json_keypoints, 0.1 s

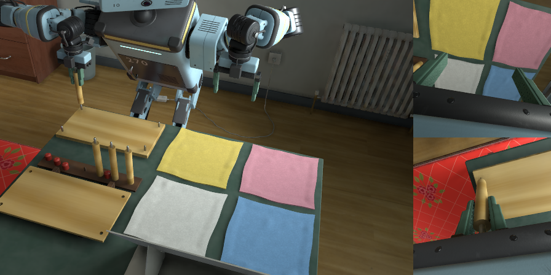R 363 -184 151, 6 0 -100, -1 100 -1, 21. L 437 428 305, 0 0 -100, 0 100 0, 110. Base. Camera 1453 595 981, -74 -18 -65, -29 96 7
{"right": {"points": [356.1, -183.3, 271.2, 363.8, -204.4, 151.5, 363.2, -163.3, 151.3]}, "left": {"points": [437.5, 428.3, 424.7, 437.4, 493.3, 304.7, 437.6, 363.3, 304.7]}, "base": [0.0, 0.0, 0.000]}

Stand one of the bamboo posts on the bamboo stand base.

{"right": {"points": [356.0, -184.5, 269.2, 363.7, -195.0, 149.4, 363.4, -175.0, 149.3]}, "base": [0.2, 0.2, 0.000]}
